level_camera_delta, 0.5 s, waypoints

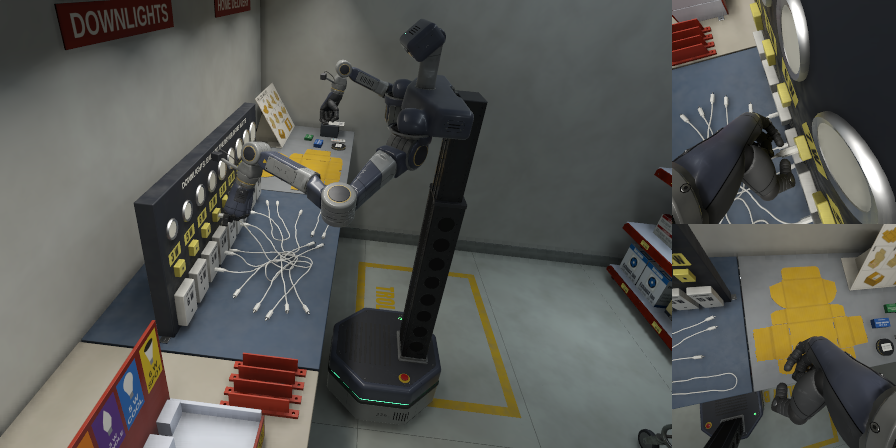R 21 548 1791, 23 82 -53, -65 53 55, 10, tips 17 29 106, 18 65 108, 6 43 75, -10 41 66, -21 39 59. L -293 663 1142, -39 77 50, 4 -54 84, 10, tips 16 -30 106, 17 -66 108, 7 -44 66, -10 -41 58, -22 -41 53. Base. Camera 850, 4 50 86, 100 -8 0

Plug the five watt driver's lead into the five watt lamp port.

R501499499500500500499t500501500i499500500m500500500r499500500l500500500 L584509515485500501501t502501500i500501500m500500508r500501506l502502506 B500500500
